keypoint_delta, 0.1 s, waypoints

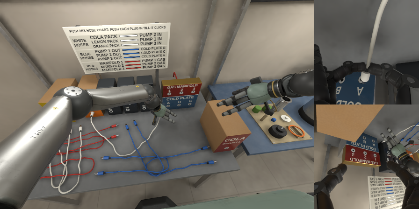R 330 407 403, -45 75 48, -74 0 -68, 75, tips 0 -47 145, 23 102 129, 0 46 146, -23 102 129. L 29 678 508, 24 92 30, -92 12 37, 1, tips 0 11 127, 23 -89 140, 0 -8 130, -23 -84 143. Base. Camera 738, 0 75 67, 100 0 0

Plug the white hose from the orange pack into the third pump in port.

R500500500504500503498500497t500500500i500500500m500500500r500500500 L474483494495504494488504503t500488493i500502501m500523483r500498499 B500500500
